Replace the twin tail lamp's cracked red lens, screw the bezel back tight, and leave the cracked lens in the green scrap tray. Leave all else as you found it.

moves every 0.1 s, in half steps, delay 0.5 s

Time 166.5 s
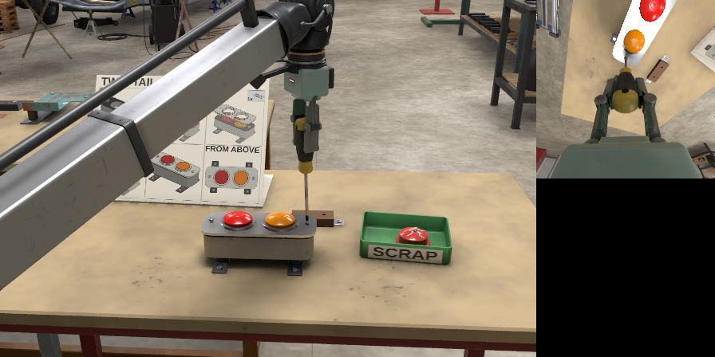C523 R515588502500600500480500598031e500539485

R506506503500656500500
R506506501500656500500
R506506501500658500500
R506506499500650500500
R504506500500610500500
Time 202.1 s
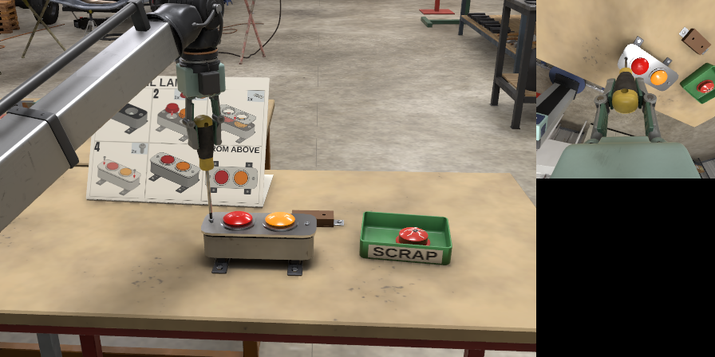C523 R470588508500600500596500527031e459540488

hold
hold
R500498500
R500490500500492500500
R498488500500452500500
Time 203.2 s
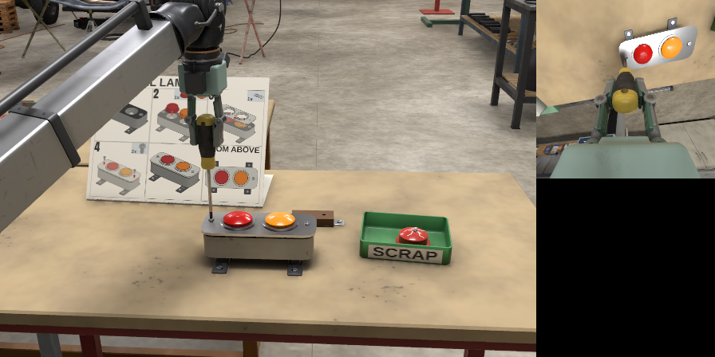C523 R471587508500600500599500484031e459539488

R497500494500346500500
R499500494500344500500
R501498494500344500500
R501500494500344500500
R503500494500344500500
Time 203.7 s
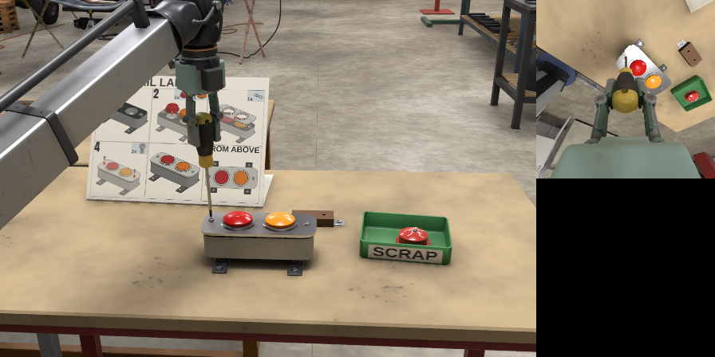C523 R470587507500600500564500577031e458539487

R504500496500344498500
R506500497500344498500
R506498497500344500500
R506498499500344500500
R506500499500344500500
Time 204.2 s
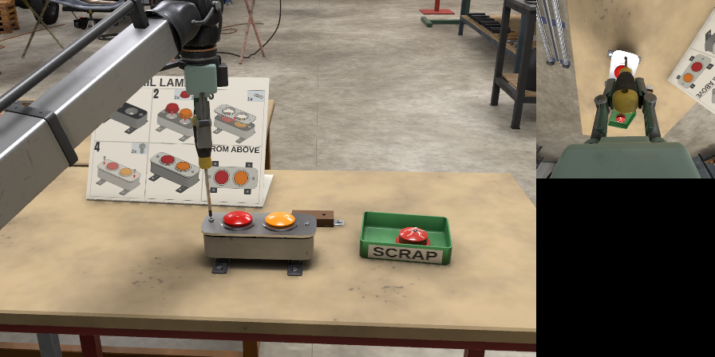C523 R470587506500600500462500592031e458539486

R506500501500344500500
R506500503500344500500
R506500503500344500500
R505500506500344500500
R503500506500352500500
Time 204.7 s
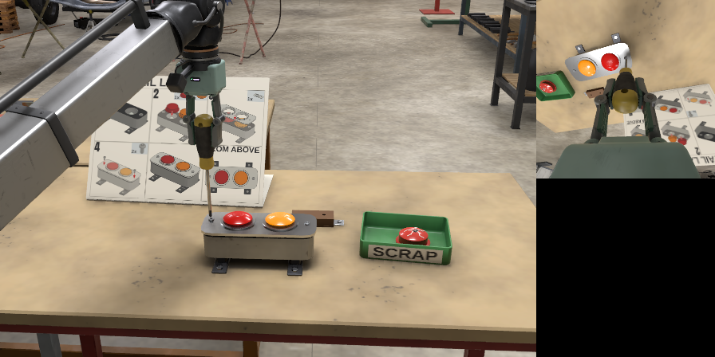C523 R471587506500600500400500508031e459538486

R500508504500394500500
R500514502500448500500
R500514498500526500500
R498510496500588500500
R497506494500632500500
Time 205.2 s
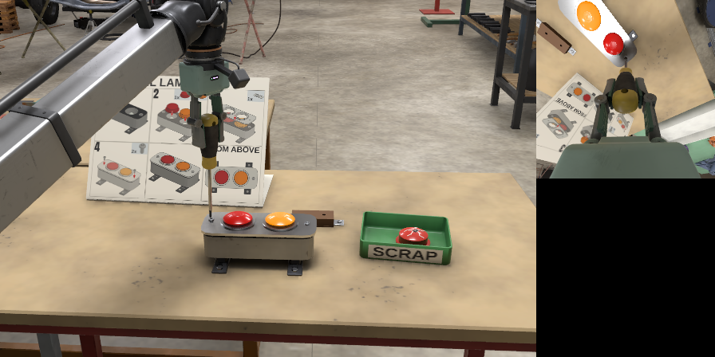C523 R472587506500600500447500415031e460539486

R495506494500650500500
R496506496500656500500
R494506497500656502500
R494506499500656502500
R494506501500658502500
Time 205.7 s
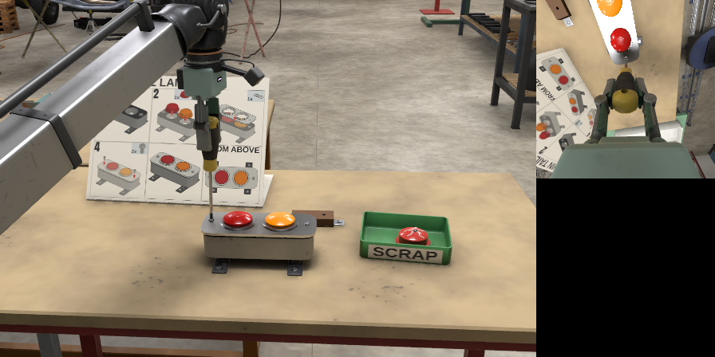C523 R472588506500600500452500412031e460540486

R494506503500658502500
R494506503500658502500
R494506505500658502500
R494506505500658500500
R497506506500658500500
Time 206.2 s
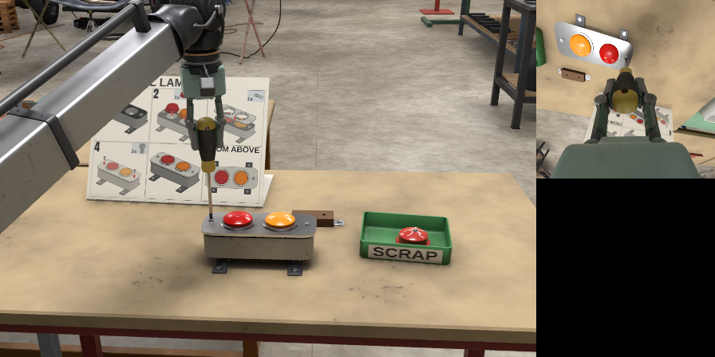C523 R471588505500600500400500499031e459540485

R497506506500656500500
R499506506500656500500
R501506506500658500500
R501506506500658500500
R503506506500658500500
